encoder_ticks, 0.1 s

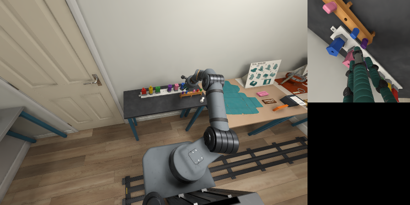R joints 71 -55 67 58 7 34 52, 714 -278 140, 45 1 -89, -89 -3 -45, 31. Torso joints 876. Base. Head -9 52. Camera 15 156 883, 61 -10 -79, -16 -99 0
2856,1420,2813,2713,2128,2437,2637,31,876,0,0,2048,1942,2641

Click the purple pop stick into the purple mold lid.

2859,1418,2839,2708,2145,2410,2633,31,876,0,0,2048,1941,2640
